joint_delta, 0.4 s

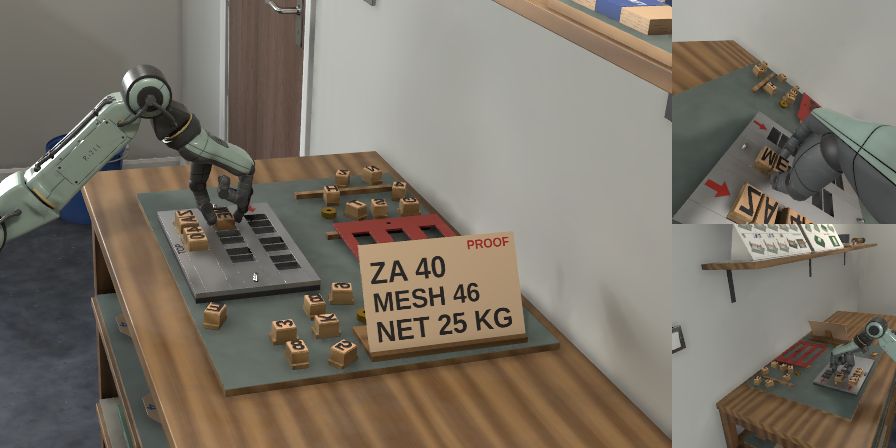R joints 13 -1 134 0 -95 0, 508 -80 56, 3 0 -100, 97 -22 3, 13, tips 20 34 148, 20 78 150, 8 54 75, -14 52 68. Torso joints 628. Base. Camera -223 -1646 819, 47 78 -41, 87 -50 5

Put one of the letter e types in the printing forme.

R500500500500500500503t500497500i500502500m500499501r500500500 B500500500
